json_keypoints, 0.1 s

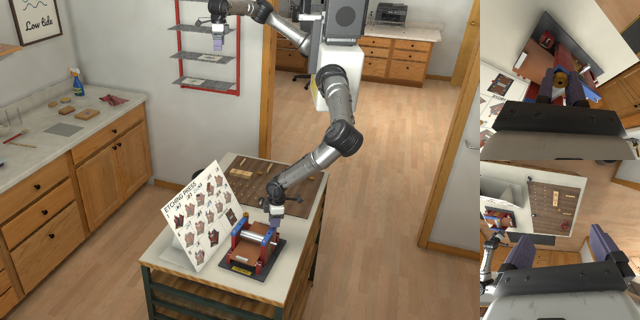R 544 -86 699, 0 0 -100, 0 -100 0, 94. L 266 546 156, 2 1 -100, -14 99 0, 23. Base. Camera 345 1841 1195, 4 -86 -50, -100 -5 1
{"right": {"points": [544.3, -86.4, 819.5, 544.4, -29.3, 699.5, 544.4, -143.3, 699.4]}, "left": {"points": [263.7, 544.8, 276.3, 262.8, 567.0, 156.4, 269.0, 524.1, 156.3]}, "base": [0.0, 0.0, 0.000]}

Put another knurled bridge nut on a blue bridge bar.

{"right": {"points": [544.2, -86.6, 819.2, 544.2, -29.6, 699.3, 544.2, -143.6, 699.2]}, "left": {"points": [261.9, 543.9, 273.4, 268.0, 573.9, 153.8, 260.1, 516.2, 153.1]}, "base": [0.1, 0.1, 0.000]}
